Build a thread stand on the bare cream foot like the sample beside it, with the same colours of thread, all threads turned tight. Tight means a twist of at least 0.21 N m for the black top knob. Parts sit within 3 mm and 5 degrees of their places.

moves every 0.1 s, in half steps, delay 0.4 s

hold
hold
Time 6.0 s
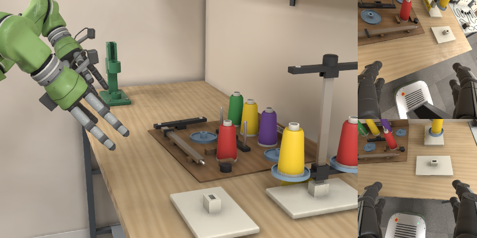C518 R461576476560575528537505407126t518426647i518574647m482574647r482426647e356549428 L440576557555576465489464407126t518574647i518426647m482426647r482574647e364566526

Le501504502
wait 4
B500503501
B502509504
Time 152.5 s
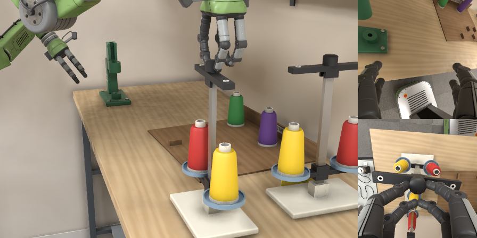C518 R519544476500600501472500596026t518480647i518522647m482507642r482494642e455504513 L408592666562576479512465407126t518574647i518426647m482426647r482574647e340572613

R485496489500614500500e494500495
R483496493500614500500e493502497
R481498494500614500500t500514495i501480493m500497499r500503499e492504499
R480496497500614500500t500513495i501481493m500498499r500502499e490502500
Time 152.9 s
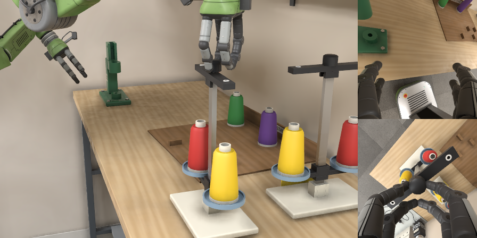C518 R518544473500600500552499585026t518480647i518522647m482507642r482494642e455504511 L408592666562576479512465407126t518574647i518426647m482426647r482574647e340572613

R480496500500614500500i501481494e490502503
R481498504500614500500i501482494e488504504
R480498507500614500500i501482494m500498499r500502499e489504505
R481498511500614500500e490504507
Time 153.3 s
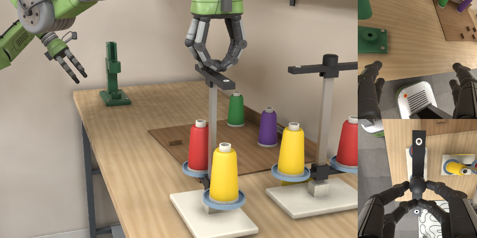C518 R515544471500600500598500518026t518480647i518522647m482507642r482494642e453505511 L408592666562576479512465407126t518574647i518426647m482426647r482574647e340572613

R485498513500614500500i501481493e490504507
R489498515500614500500e491502509
R490496517500614500500e494502509
R494498519502616499500e496502508
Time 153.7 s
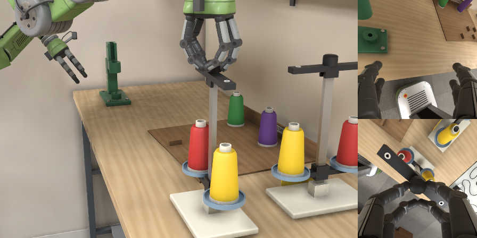C518 R512545472500600499580500440026t518480647i518522647m482507642r482494642e450506512 L408592666562576479512465407126t518574647i518426647m482426647r482574647e340572613

R498498518502614499500e499498508
R500496517500606500500i501480493m500497499r500503499e500496507
R502498513500590500500e502494506
R501498509500554500500
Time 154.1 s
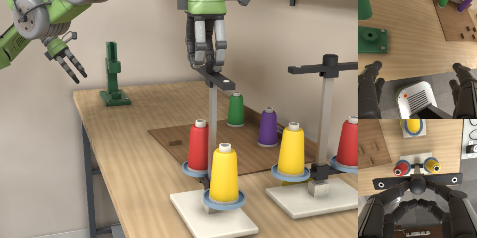C518 R510545475500600499509499400026t518480647i518522647m482507642r482494642e448506514 L408592666562576479512465407126t518574647i518426647m482426647r482574647e340572613

R498496504500522500500
Ri501481493
hold
Rt500510496i501486495m500498499r500502499
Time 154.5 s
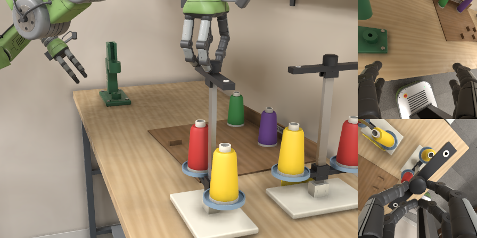C518 R511545478500600500442500418026t518480647i518522647m482507642r482494642e448506516 L408592666562576479512465407126t518574647i518426647m482426647r482574647e340571613

R496496501500498500500t500503499i500495499m500499500r500501500
Rt500499500i500501500m500501500r500499500
R497498500500496500500t500499500i500501500
R497498500499488498500t500499500i500502500m500502500r500498500
R494498495499460498500t500498500i500502500m500503500r500497500
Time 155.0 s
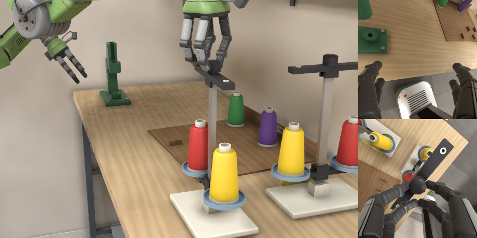C518 R511545478499600500439500421026t518480647i518522647m482507642r482494642e448505516 L408592666562576479512465407126t518574647i518426647m482426647r482574647e340571613

R491498491500428500500t500495499i500505499m500509501r500491501
R492498486500404500500t500495499m500513502r500486502e508520487
R494498485500392500500i500502499m500513503r500486503e508516487 Le500500500
R498498484500388500500t500499500i500499500m500510503r500489503e506508488
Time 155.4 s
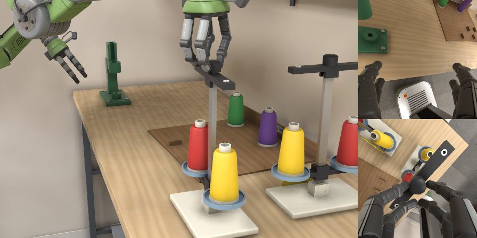C518 R511544478500600500445500416030t518478647i518524647m482509643r482492643e448505516 L408592666562576479512465407126t518574647i518426647m482426647r482574647e340571613

R501496484500388500500t500501500e509500489
R505500486500388500500m500503501e509500489
R509496489500388500500r500498500e510494490
R509498491500388500500e511494492
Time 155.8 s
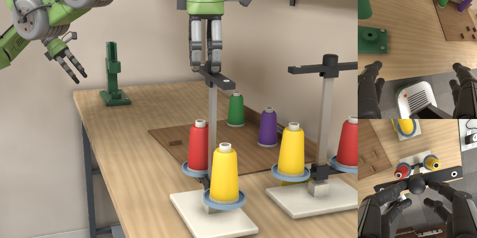C518 R510544475500600500513500401039t518473646i518528646m482521645r482479645e449509514 L408592666562576479512465407126t518574647i518426647m482426647r482574647e340572613

R511498495500386500500m500501500r500499500e511494492
R512496496500386500500e513496493
R514496499499386498500e514496495
R515498504500388497500e510496497
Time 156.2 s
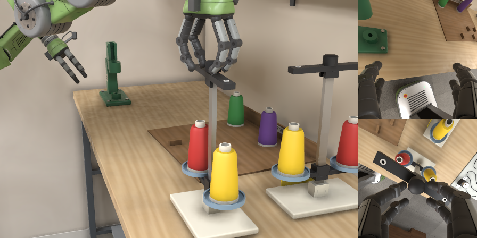C518 R512544472500600500582500442037t518474646i518526647m482525646r482475646e451508512 L408592666562576479512465407126t518574647i518426647m482426647r482574647e340571613

R513498508500388500500e512498499
R510498510500388500500e511500502
R509496513500386500500e508500504
R506498515500386500500e505502506
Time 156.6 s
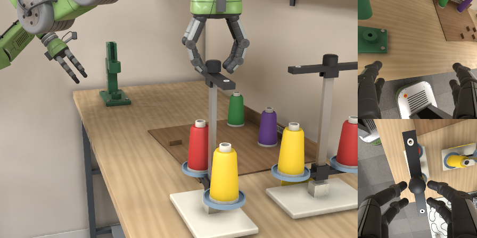C518 R516544471500600500598500522037t518474646i518526647m482526646r482474646e453507510 L408592666562576479512465407126t518574647i518426647m482426647r482574647e340572613

R503498518499386498500e501502509
R498498518499388498500e499502508
R496498518500388500500e499504508
R493498517500386500500e496502508
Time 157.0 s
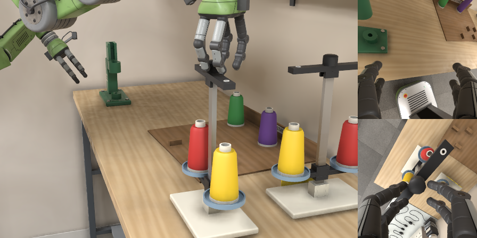C518 R518544473500600500550500586037t518474646i518526647m482526646r482474646e456506511 L408592666562576479512465407126t518574647i518426647m482426647r482574647e340572613

R490498517500386500500e493502510
R486498515500388500500e491504509
R484498512500388500500e490506507
R481498508500388500500e489506505
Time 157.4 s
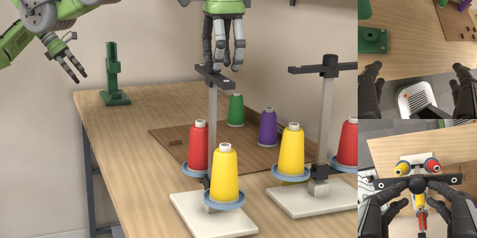C518 R519544477500600500470500595037t518474646i518526647m482526646r482474646e455507513 L408592666562576479512465407126t518574647i518426647m482426647r482574647e340572613

R480498507500388500500e489506505
R481496504500396500500e490506503
R483496500500412500500e493504500
R489498498500446500500e497502500
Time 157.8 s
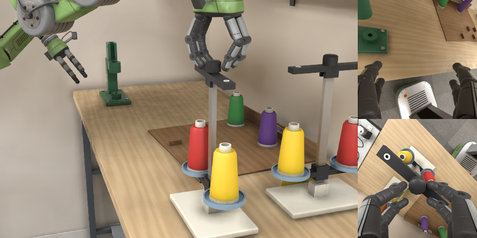C518 R516545479500600500410500543037t518474646i518526647m482526646r482474646e453508515 L408592666562576479512465407126t518574647i518426647m482426647r482574647e340571613

hold
hold
R497498502500500500500
R497498502t500502500i500497500m500498500r500502500
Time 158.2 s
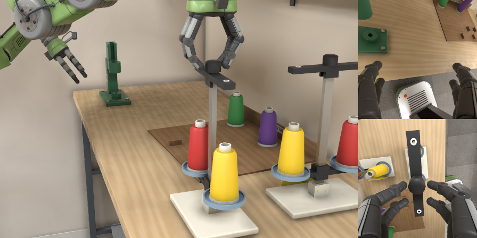C518 R513544480500600500403500475037t518474646i518526647m482526646r482474646e451509516 L408592666562576479512465407126t518574647i518426647m482426647r482574647e340572613

R497498502t500505500i500495500m500495500r500505500
R497498502i500495500
Rt500505500i500495500m500495500r500505500
Rt500499500i500499500m500495500r500505500
Rt500499500
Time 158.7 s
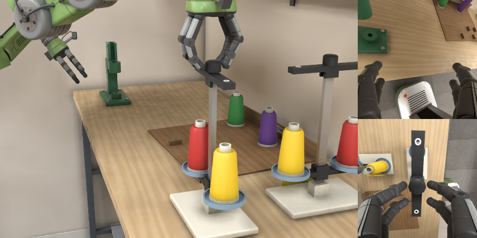C518 R513544480500600500404500471034t518475646i518525647m482525646r482475646e451509516 L408592666562576479512465407126t518574647i518426647m482426647r482574647e340572613

Rt500504499i500494498m500497499r500503499
Rt500511497i500487496m500490496r500510496
Rt500515495i500479492m500484493r500516493
Rt500515495i500478492m500485494r500515494
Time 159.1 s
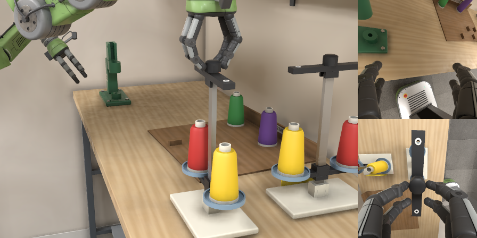C518 R513544480500600500404500471030t518477647i518523647m482519646r482481646e451509516 L408592666562576479512465407126t518574647i518426647m482426647r482574647e340572613

R498498501500506500500t500515495i500477492m500489496r500511496
R501498502500538500500m500494498r500506498
R507498503500572500500
R513498501500596500500
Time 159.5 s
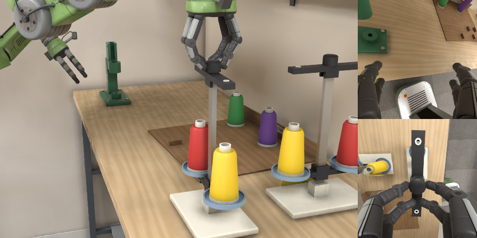C518 R513545480500600500404500471026t518479646i518521646m482508642r482492642e451509516 L408592666562576479512465407126t518574647i518426647m482426647r482574647e340572613

R513498498500608500500e510484497
R513498493500612500500e513494493
R510498490500614500500e513498491
R508498487499614498500e510496490
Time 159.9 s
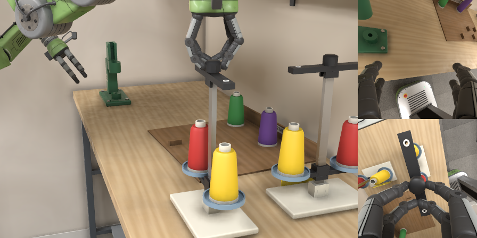C518 R515545480500600500400500506026t518479647i518521647m482506642r482494642e451508516 L408592666562576479512465407126t518574647i518426647m482426647r482574647e340572613

R505498486499614498500e509498491
R501498484500614500500e507498490
R498498484500614500500e505496489
R496498484500614500500e501496492
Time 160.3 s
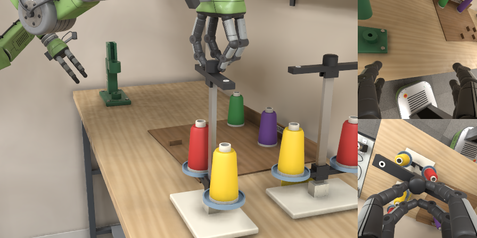C518 R518545478500600501437499578026t518479647i518521647m482506642r482494642e454505514 L408592666562576479512465407126t518574647i518426647m482426647r482574647e340572613

R492498486500614500500e499500491
R488498487500614500500e495502494
R485498489499614498500e494504495
R481498491500614500500e492506496
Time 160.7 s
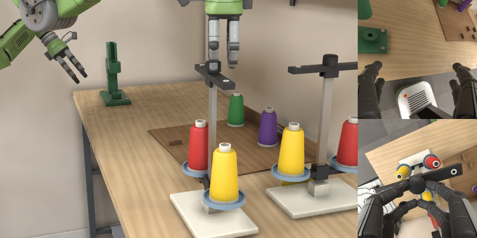C518 R519545475500600500515500599026t518479647i518521647m482506642r482494642e455504512 L408592666562576479512465407126t518574647i518426647m482426647r482574647e340572613

R481498494500614500500e490504497
R480498497500614500500e488502501
R480498500500614500500e488504504
R479498505500614500500e488506504
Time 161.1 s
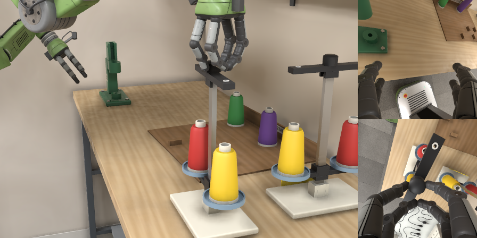C518 R517545472500600500584500555026t518479647i518521647m482506642r482494642e454504511 L408592666562576479512465407126t518574647i518426647m482426647r482574647e340572613

R481498508500614500500e487506507
R484498512500616500500e489504508
R485498513500614500500e491504509
R487498517500614500500e491504509
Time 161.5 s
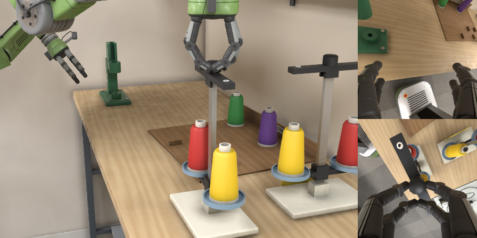C518 R513545471500600500597500476026t518479647i518521647m482506642r482494642e452505511 L408592666562576479512465407126t518574647i518426647m482426647r482574647e340572613

R490498517500614500500e494502509
R496498518500616500500e497500510
R498498518500614500500e499500508
R502498516500604500500e500496507
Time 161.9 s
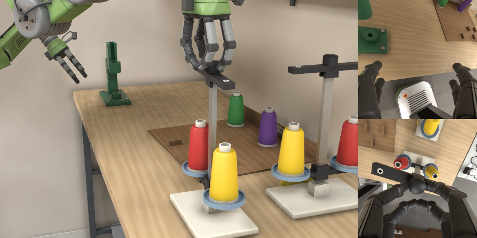C518 R511545473500600500547500412026t518479647i518521647m482506642r482494642e449506513 L408592666562576479512465407126t518574647i518426647m482426647r482574647e340572613

R502498513500590500500e502494506
R501498509500556500500
hold
hold
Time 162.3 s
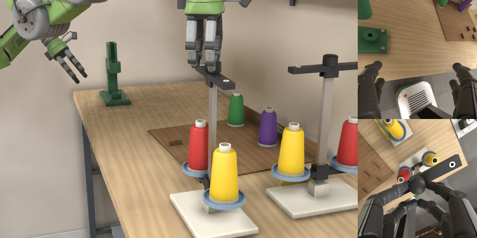C518 R510545477500600500467500406026t518479647i518521647m482506642r482494642e448507515 L408592666562576479512465407126t518574647i518426647m482426647r482574647e340571613

hold
Rt500508498i500489497m500497499r500503499
Rt500501500i500499500m500499500r500501500
R496498501500496500500t500499500i500501500m500501500r500499500
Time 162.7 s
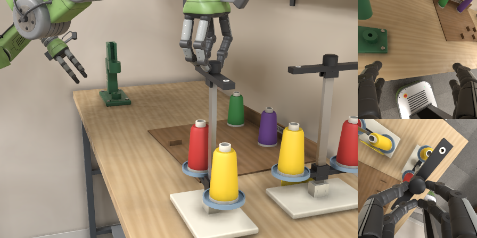C518 R511545478499600500438500422026t518479647i518521647m482506642r482494642e448505516 L408592666562576479512465407126t518574647i518426647m482426647r482574647e340571613

R494498499500488500500t500498500i500501500m500502500r500498500
R494498495500460500500i500502500m500502500r500498500
R493498490500428500500t500497500i500502500m500503500r500497500
R492498486500404500500t500495499i500505499m500512502r500488502
R494498485500392500500t500497499i500503499m500514503r500486503
R498498484502388499500t500499500i500501500m500513504r500487504
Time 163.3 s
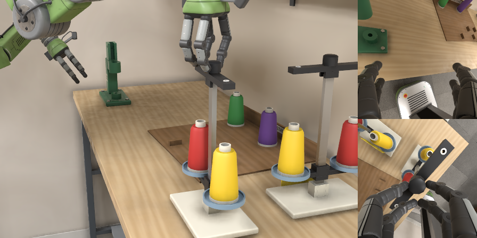C518 R511545478499600500444500417030t518477647i518523647m482508642r482492642e448506516 L408592666562576479512465407126t518574647i518426647m482426647r482574647e340571613

R501498484502386499500t500501500m500509502r500491502e506502488
R505498486500386500500m500505501r500495501e507496490
R506496488499386498500e509496491
R510498490499386498500e511498492
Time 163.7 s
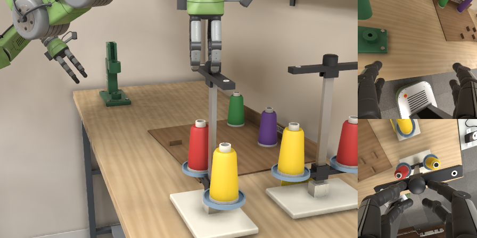C518 R510545475500600500511500401038t518473646i518527646m482519644r482481644e449508514 L408592666562576479512465407126t518574647i518426647m482426647r482574647e340571613

R513496493500386500500e514498492
R513498498500388500500e515498494
R514498499500388500500e512496496
R514498502499386498500e512496499
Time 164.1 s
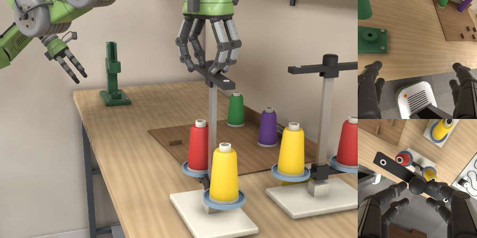C518 R512545472500600500581500442036t518474646i518526647m482525646r482475646e451508512 L408592666562576479512465407126t518574647i518426647m482426647r482574647e340571613

R513496508499386498500e510496500
R511498512500386500500e510498503
R508496514500386500500e508498504
R506498515500386500500e505502506
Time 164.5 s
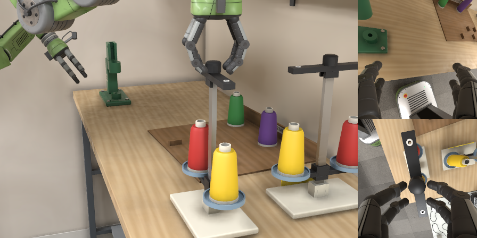C518 R516545471500600500598500520036t518474646i518526647m482525646r482475646e454507510 L408592666562576479512465407126t518574647i518426647m482426647r482574647e340571613

R504498516500388500500e503502508
R500498517500386500500e500504507
R496496518500386500500e497504510
R491498519500388500500e493504510
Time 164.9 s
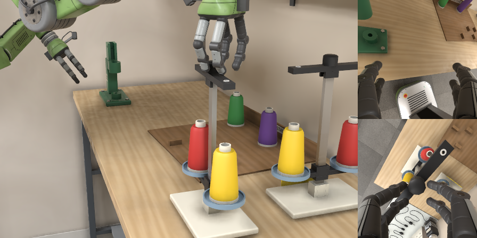C518 R518545473500600500551500586036t518474646i518526647m482525646r482475646e455507511 L408592666562576479512465407126t518574647i518426647m482426647r482574647e340571613

R490498517502386499500e491504509
R486498515502386499500e489504508
R484498512500386500500e489506508
R481498508500388500500e489506508
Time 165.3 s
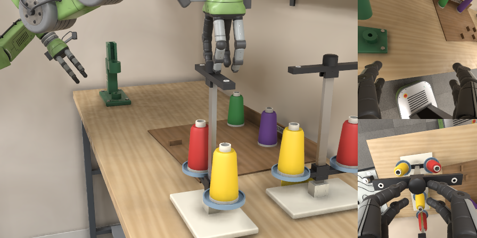C518 R519545477500600500471500596036t518474646i518526647m482525646r482475646e456507513 L408592666562576479512465407126t518574647i518426647m482426647r482574647e340571613

R482498506500390500500e489506505
R482498503500398500500e488504504
R483498500500410500500e491504501
R487498499500444500500
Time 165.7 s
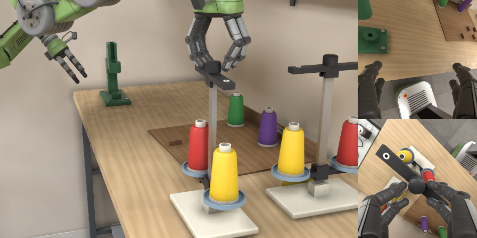C518 R516545480500600500410500543036t518474646i518526647m482525646r482475646e453508515 L408592666562576479512465407126t518574647i518426647m482426647r482574647e340571613

hold
hold
hold
Rt500505500i500494499m500496500r500504500
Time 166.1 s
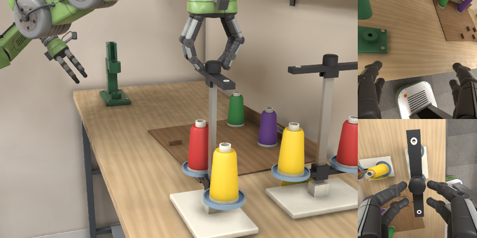C518 R513545480500600500403500475036t518474646i518526647m482525646r482475646e451509516 L408592666562576479512465407126t518574647i518426647m482426647r482574647e340571613

Rt500510500
Rt500505501i500494500
Rt500499500i500499500m500496501r500504501
Ri500499500m500496501r500504501
Rm500496500r500504500
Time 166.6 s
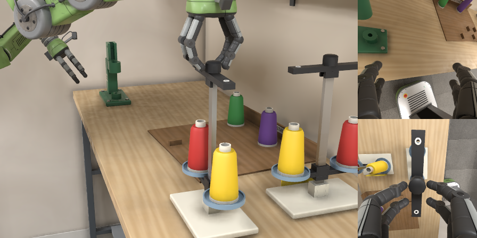C518 R513545480500600500404500471032t518476646i518524647m482524646r482476646e451510516 L408592666562576479512465407126t518574647i518426647m482426647r482574647e340571613

Rt500506499i500495499m500497499r500503499
Rt500511497i500487496m500491496r500509496
Rt500516495i500479492m500484493r500516493
Ri500477491m500484493r500516493
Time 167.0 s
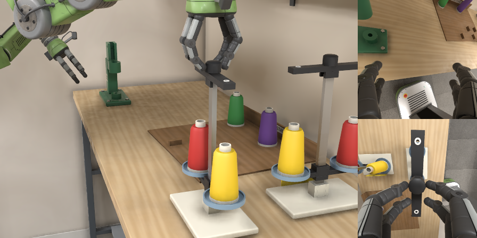C518 R513545480500600500404500472031t518476647i518523647m482519647r482481647e451510516 L408592666562576479512465407126t518574647i518426647m482426647r482574647e340571613

R500498503500520500500t500515495
R505496504500554500500m500494498r500506498
R511496502500586500500
R513496498500604500500
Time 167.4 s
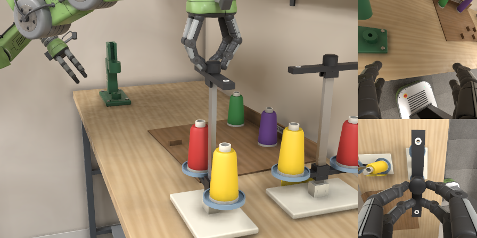C518 R513545480500600500404500472027t518479647i518522647m482508642r482492642e451510516 L408592666562576479512465407126t518574647i518426647m482426647r482574647e340571613

R512498496500612500500e511488495
R510498493499614498500e513498493
R509496489499612498500e511498492
R508496487500612500500e512496489
